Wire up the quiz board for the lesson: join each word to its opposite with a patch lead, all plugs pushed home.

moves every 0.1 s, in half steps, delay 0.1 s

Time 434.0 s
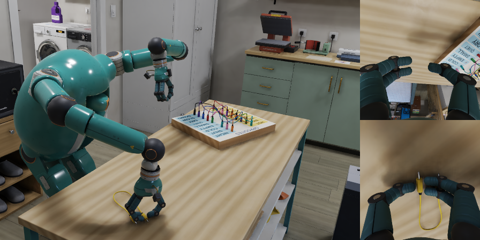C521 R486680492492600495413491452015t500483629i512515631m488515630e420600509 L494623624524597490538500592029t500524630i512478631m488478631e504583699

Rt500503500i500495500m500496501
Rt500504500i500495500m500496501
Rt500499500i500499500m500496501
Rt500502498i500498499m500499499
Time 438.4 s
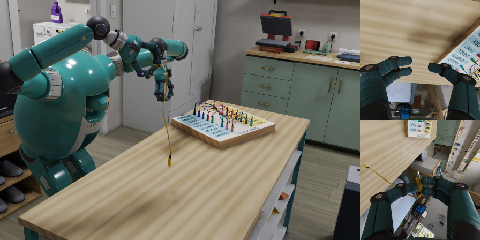C521 R488570555575553540533418547005t500487630i512510631m488510631e384574504 L495623624524597490538500592029t500524630i512478631m488478631e504583699

R524500582
R519500569
R517500555
R511498536
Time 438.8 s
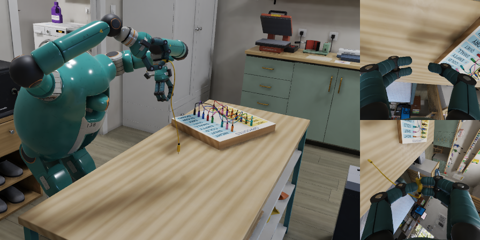C521 R493570574575553540534418546005t500487630i512510631m488510631e397570507 L495623624524597490538500592029t500524630i512478631m488478631e504583699

R506500517
R501500506
hold
hold
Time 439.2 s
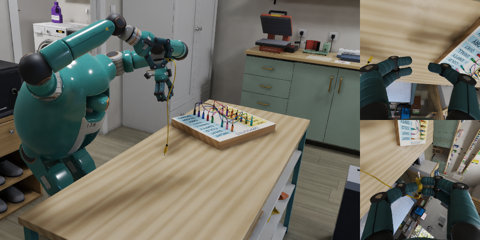C521 R495570580575553540534418546005t500487630i512510631m488510631e401569508 L495623624524597490538500592029t500524630i512478631m488478631e504583699

hold
hold
B500503500
B500506500
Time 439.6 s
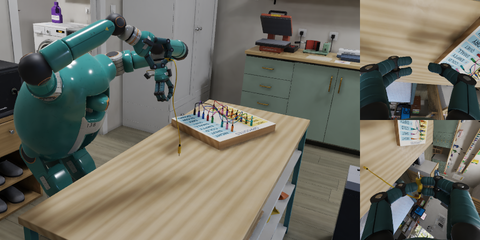C521 R495570580575553540533418546005t500487630i512510631m488510631e401569508 L495623624524597490538500592029t500524630i512478631m488478631e504583699

B501510499
B501513499
B501516499
B501519499
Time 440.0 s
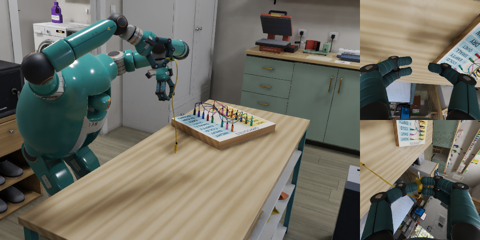C521 R497570583575553540533418546005t500487630i512510631m488510631e403569512 L496623628524597490538500592029t500524630i512478631m488478631e506583702

B502522498
R502500502498500500500 B502524498
B502526498
B502529498
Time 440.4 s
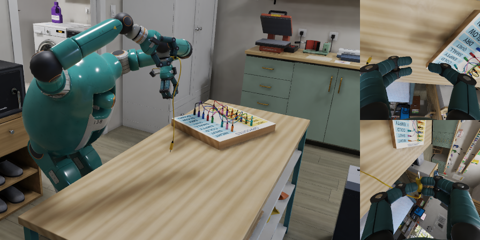C521 R500570589575553539534418546005t500487630i512510631m488510631e406569520 L500622634524597490539500592029t500524630i512478631m488478631e510583710

B502531498
R500500502 B502533498
B502535498
B502537497
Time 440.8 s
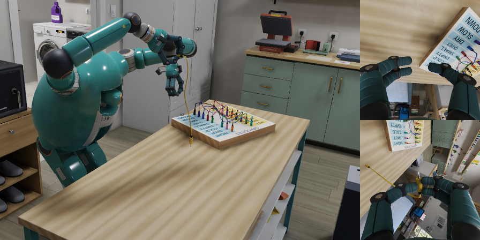C521 R506570602575553539534418547005t500487630i512510631m488510631e412569532 L506623647524597490539500592029t500524630i512478631m488478631e516583721

B502538497
B503538497
B503538497
B503539497
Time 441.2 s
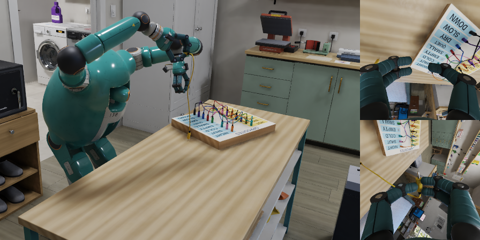C521 R513570616576553538534418546005t500487630i512510631m488510631e418569546 L513622661524597490540500592029t500524630i512478631m488478631e524583735

B502539498
B502539498
B503539497
B503537497
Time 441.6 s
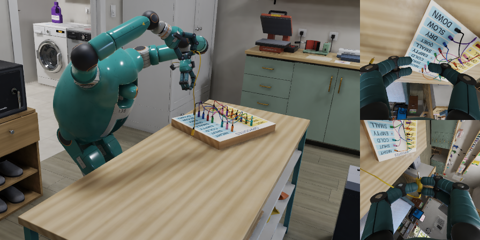C521 R520570628576553537535418546005t500487630i512510631m488510631e425569562 L520623673524597490541500591029t500524630i512478631m488478631e533583749

B502536497
B502535498
B502534498
B502531498
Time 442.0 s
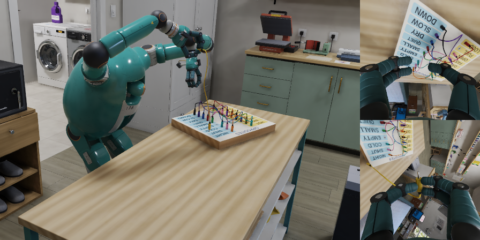C521 R527570641576553537535418546005t500487630i512510631m488510631e431569576 L528623686524597489542500591029t500524630i512478631m488478631e541583762

B502529498
B502527498
B502525498
B502522498
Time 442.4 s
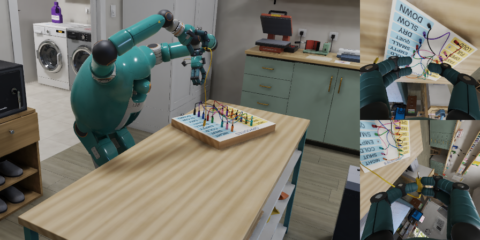C521 R533570654577553536535418545005t500487630i512510631m488510631e436569587 L535623699524597489542500591029t500524630i512478631m488478631e547583773

B501519499
B501516499
B501513499
B501509499
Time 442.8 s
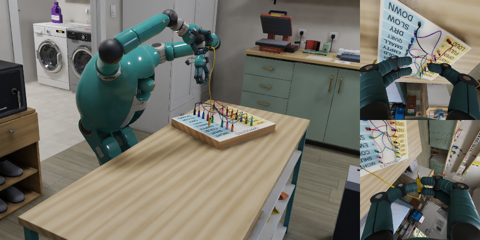C521 R537570661577553536535418545005t500487630i512510631m488510631e440569594 L539623706523597489543500591029t500524630i512478631m488478631e552583780

B500506500
hold
hold
hold
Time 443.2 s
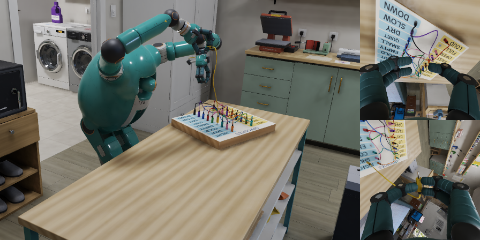C521 R539570663577553536536418545005t500487630i512510631m488510631e441569597 L540623708523597489543500590029t500524630i512478631m488478631e553583782

hold
hold
hold
hold
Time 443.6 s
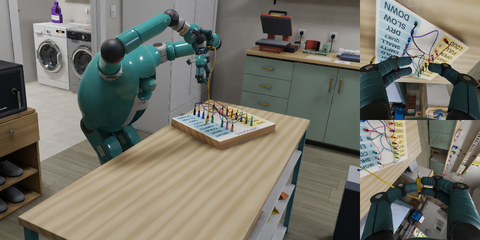C521 R538570663577553536535418545005t500487630i512510631m488510631e441569597 L540623708523597489543500590029t500524630i512478631m488478631e553583782

hold
hold
hold
L496504485500502500500
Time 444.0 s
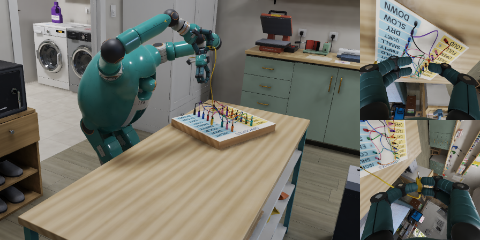C521 R538570663577553536535418545005t500487630i512510631m488510631e441569597 L540623708523597489543500590029t500524630i512478631m488478631e553583782

L490510468498506500500
L481522447498512498500
R500500500500498500500 L475532432496516497500
L472534422497520496500
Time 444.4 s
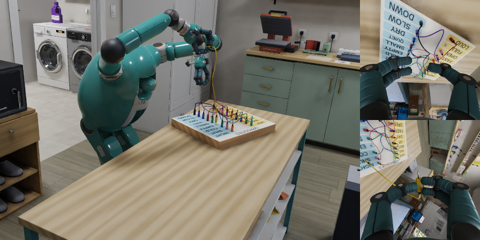C521 R538570663577553536536418545005t500487630i512510631m488510631e441569597 L539624703523596488545500589029t500524630i512478631m488478631e554584776

R500502500 L472534420495524495500
R500508500 L480544425495526495500
R500518502 L493560434495524495500
R500528502 L499572445495524493500e500540472
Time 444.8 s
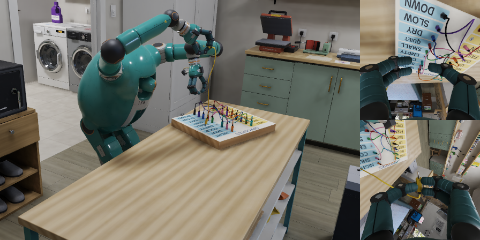C521 R538570663576553537535418546005t500487630i512510631m488510631e441569597 L533632686524595481559501581029t500524630i512478631m488478631e553589761

R498536500 L502578456495522493500e499542480
R498538500 L499572464495518495500e498542484
R500540500 L498564469497514496500
R500538500 L497546477498510498500
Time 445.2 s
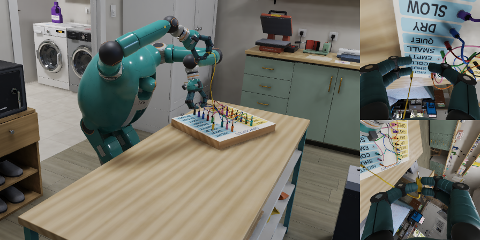C521 R538578663576553536535418546005t500487630i512510631m488510631e440571595 L533649674524593474573500569029t500524630i512478631m488478631e553598755

R500532500 L496524485
R500522500 L497510494498502500500
R500514500
L500500500
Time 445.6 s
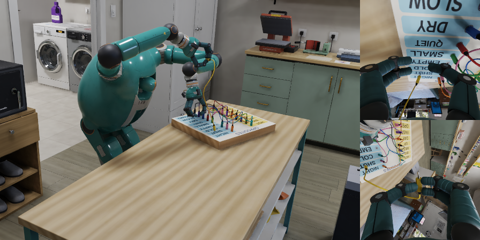C521 R538585663576553536535418545005t500487630i512510631m488510631e439573594 L532656670524593472576500565029t500524630i512478631m488478631e552603753

hold
hold
hold
hold
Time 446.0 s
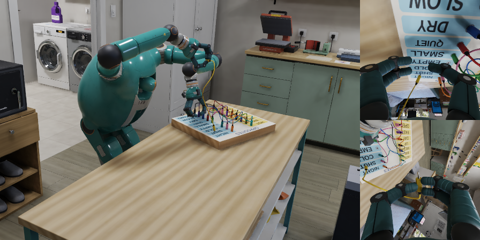C521 R538586663576553536535418545005t500487630i512510631m488510631e439574594 L532656670524593471576500565029t500524630i512478631m488478631e552603753

hold
L512504485503496492500
L524508469506492485500
L534510454507490477500
L543514447510488473500
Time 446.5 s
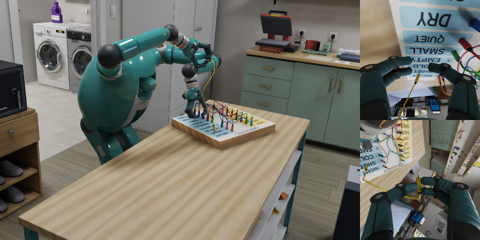C521 R538585664576553536535418546005t500487630i512510631m488510631e439574594 L535657667530592474574495567029t500524630i512478631m488478631e551602749

L546514444510488471500
L546514444507488475500
L541510449504492482500
L536510456501496490500
